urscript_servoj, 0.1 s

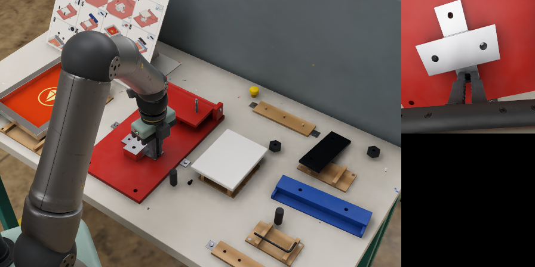R joints -36 28 10 115 -7 38 -62, 367 320 33, -1 0 -100, 93 38 -1, 8. Torso joints 499. Base. Camera 77 -659 1121, 28 65 -71, 92 -39 0
servoj([-0.6215, 0.4886, 0.1795, 2.0036, -0.1242, 0.6659, -1.0769])
rq_move(235)
set_torso([0.499])
set_base([0.000, 0.000, 0.0000])

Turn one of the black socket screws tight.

servoj([-0.7278, 0.4828, 0.0560, 2.0040, -0.0410, 0.6574, -0.6490])
rq_move(255)
